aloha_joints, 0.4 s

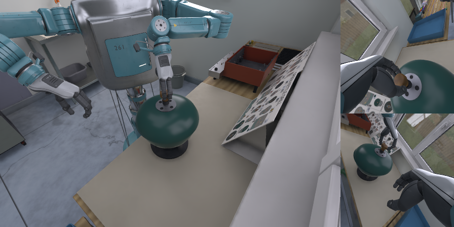R joints 117 60 -113 102 116 -51 -26, 480 -240 1142, -1 0 -100, 52 85 0, 39, tips 15 20 125, 24 73 125, 6 74 125. L joints 86 29 -82 118 50 -91 79, 456 58 1105, 0 0 -100, -99 12 0, 34, tips 16 -23 124, 24 -72 125, 6 -72 125. Torso joints 399. Base. Camera 962 -100 1492, -69 24 -68, 37 93 -5
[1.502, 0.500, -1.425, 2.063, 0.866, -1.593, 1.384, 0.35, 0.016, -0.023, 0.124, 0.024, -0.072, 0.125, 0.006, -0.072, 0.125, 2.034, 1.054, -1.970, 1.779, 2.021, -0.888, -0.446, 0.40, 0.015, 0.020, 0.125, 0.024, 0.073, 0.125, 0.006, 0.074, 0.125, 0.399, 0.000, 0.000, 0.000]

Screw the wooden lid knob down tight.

[1.509, 0.675, -1.417, 1.967, 1.246, -1.088, 0.445, 0.17, 0.017, -0.040, 0.120, 0.023, -0.062, 0.123, 0.006, -0.062, 0.122, 2.034, 1.055, -1.969, 1.777, 2.023, -0.889, -0.448, 0.40, 0.015, 0.021, 0.125, 0.024, 0.073, 0.125, 0.006, 0.074, 0.125, 0.399, 0.000, 0.000, 0.000]
